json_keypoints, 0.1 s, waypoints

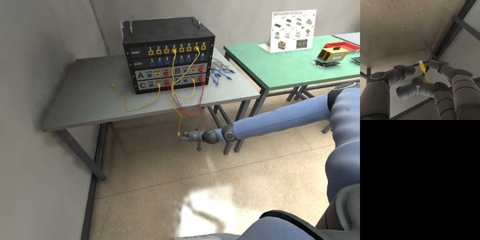R 738 -206 589, 63 39 -67, -11 90 42, 2, tips 0 -22 169, 15 30 178, -15 -25 119. Base. Head -14 46. Camera 133 -26 1416, 67 -16 -72, -24 -97 0
{"arm": {"points": [662.3, -252.7, 669.4, 739.3, -216.1, 584.2, 736.8, -196.1, 593.5], "thumb": [0.0, -22.1, 168.7], "index": [15.2, 30.2, 177.5], "middle": [-15.2, -25.1, 118.7]}, "base": [0.0, 0.0, 0.000], "head": [-0.239, 0.806]}

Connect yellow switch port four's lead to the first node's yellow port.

{"arm": {"points": [684.8, -251.4, 656.8, 760.0, -211.2, 571.6, 756.6, -191.5, 580.8], "thumb": [0.0, -22.2, 168.7], "index": [15.2, 30.1, 177.6], "middle": [-15.2, -25.2, 118.7]}, "base": [0.2, 0.0, 0.000], "head": [-0.238, 0.806]}
